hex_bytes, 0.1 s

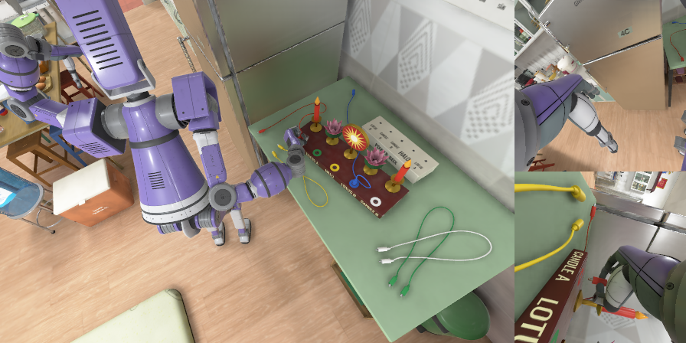R 53 849 679, 62 34 71, -72 -13 69, 2, tips 18 34 106, 19 58 107, 6 45 63, -10 43 56. L -712 495 771, 0 100 0, -51 0 -86, 96, tips 15 12 123, 21 -106 124, 4 -106 125, -13 -107 122. Base. Camera 924, -14 85 50, 99 17 0

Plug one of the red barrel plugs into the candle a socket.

8217F880D800800800FFF800800800800800800800800800800800800800800800800800800000800800800800800800800800800800800800800800800
